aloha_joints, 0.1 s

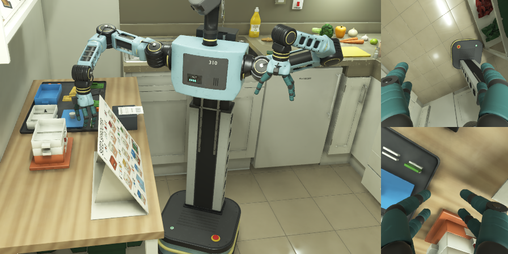R joints 63 110 -76 120 -88 76 137, 310 -478 85, 0 -1 -100, 59 81 0, 46, tips 19 -29 131, 19 33 132, -19 31 131, -19 -33 131. L joints 34 110 8 132 -47 107 -51, 260 309 325, 0 0 -100, -8 -100 0, 112, tips 19 66 131, 19 -66 131, -19 -66 131, -19 66 131. Torso joints 703. Base. Camera 1667 347 927, -84 -22 -49, -27 96 4
[0.585, 1.922, 0.133, 2.305, -0.824, 1.869, -0.886, 1.00, 0.019, 0.066, 0.131, 0.019, -0.066, 0.131, -0.019, -0.066, 0.131, -0.019, 0.066, 0.131, 1.108, 1.918, -1.324, 2.092, -1.541, 1.327, 2.393, 0.41, 0.019, -0.029, 0.131, 0.019, 0.033, 0.132, -0.019, 0.031, 0.131, -0.019, -0.033, 0.131, 0.703, 0.000, 0.000, 0.000]

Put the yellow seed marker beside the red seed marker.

[0.585, 1.922, 0.133, 2.305, -0.824, 1.869, -0.885, 1.00, 0.019, 0.066, 0.131, 0.019, -0.066, 0.131, -0.019, -0.066, 0.131, -0.019, 0.066, 0.131, 1.107, 1.915, -1.328, 2.086, -1.535, 1.325, 2.393, 0.36, 0.019, -0.028, 0.131, 0.019, 0.028, 0.131, -0.019, 0.028, 0.131, -0.019, -0.029, 0.131, 0.703, 0.000, 0.000, 0.000]
